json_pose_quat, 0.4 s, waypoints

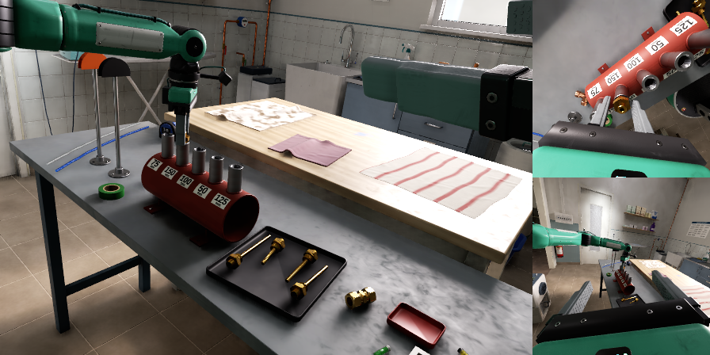R 481 -51 1282, 15 99 -7, 94 -12 33, 110. L 647 639 988, 0 0 -100, -58 -82 0, 39. Camera 247 -173 1291, 58 71 -40, 80 -60 11
{"right": {"position": [0.481, -0.051, 1.282], "rotation": [0.351, -0.467, -0.564, -0.584], "gripper": 0.110}, "left": {"position": [0.647, 0.639, 0.988], "rotation": [0.000, -0.953, 0.302, 0.002], "gripper": 0.039}}

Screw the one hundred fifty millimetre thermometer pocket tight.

{"right": {"position": [0.480, -0.051, 1.282]}, "left": {"position": [0.646, 0.639, 0.988], "rotation": [0.000, -0.983, -0.185, 0.002]}}
